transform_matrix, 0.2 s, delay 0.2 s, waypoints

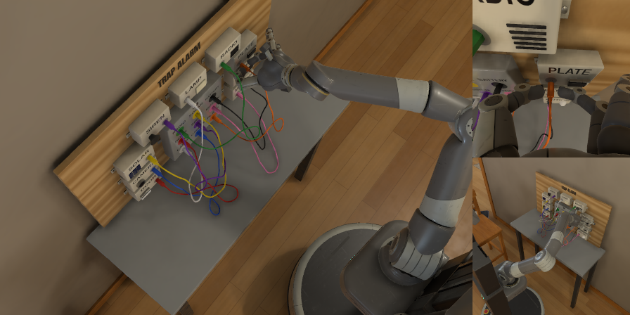R 765 -28 258, 81 9 -57, 11 -99 0, 22, tips 0 -24 158, 30 123 158, 0 21 160, -30 125 157. Base. Camera 234 574 1490, 26 -28 -92, -70 -71 3
matrix: 0.569 0.112 0.815 0.765 0.062 -0.994 0.093 -0.028 0.820 -0.002 -0.573 0.258; gripper: 0.022; thumb: 0.000 -0.024 0.158; index: 0.030 0.123 0.158; middle: 0.000 0.021 0.160; ring: -0.030 0.125 0.157
base: 0.000 0.000 0.000

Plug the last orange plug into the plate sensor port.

matrix: 0.500 0.111 0.859 0.749 0.056 -0.994 0.096 -0.031 0.864 0.000 -0.503 0.253; index: 0.030 0.125 0.157; middle: 0.000 0.022 0.161; ring: -0.030 0.124 0.157
